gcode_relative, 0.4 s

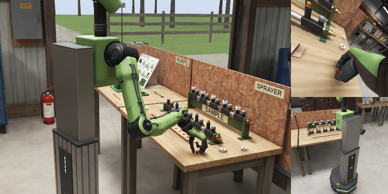R 397 -362 17, 0 0 -100, 76 -65 0, 19, tips 15 30 125, 24 64 125, 7 64 126, -10 40 66. Base. Camera -865 -1398 743, 63 73 -27, 76 -65 2

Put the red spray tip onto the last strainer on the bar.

G91 G1 X0.0 Y0.0 Z0.0 A0.0 B0.0 C0.0 S0.6
M100 (thumb) 0.0 7.8 0.1
M100 (index) 0.1 -6.8 0.1
M100 (middle) 0.0 -8.1 0.2
